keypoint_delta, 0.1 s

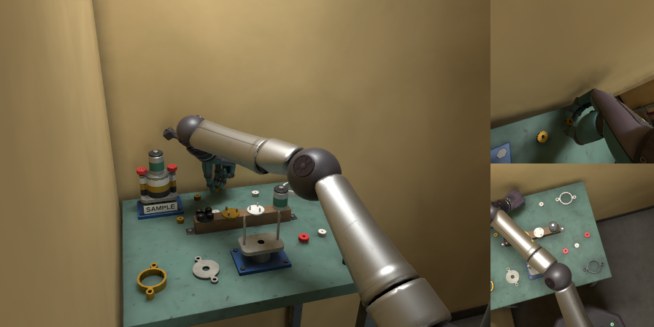R -71 550 997, 0 100 0, 52 0 85, 10, tips 16 34 124, 24 58 125, 6 59 125, -10 40 62, -21 39 56. Base. Camera 585, 1 43 90, 100 -2 0

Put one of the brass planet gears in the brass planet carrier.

R517458462507499506490500492t500508498i499496499m499495498r500500497l500500498 B500500500
